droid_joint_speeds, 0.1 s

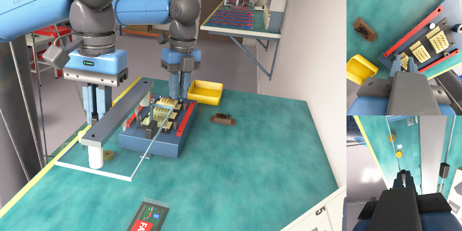R joints 8 -16 127 0 -111 -99, 322 -250 162, 0 0 -100, 100 3 0, 11. L joints -24 -2 102 0 -99 -24, 392 76 93, 0 0 -100, -75 -66 0, 21. Torso joints 822. Base. Camera 565 -693 425, -21 87 -45, 96 26 6

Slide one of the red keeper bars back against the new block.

[0.00, 0.00, 0.00, 0.00, 0.00, 0.00, 1.00, 0.41, 0.10, -0.18, -0.03, 0.07, -2.06, 0.78, 0.000, 0.000, 0.000, 0.00]
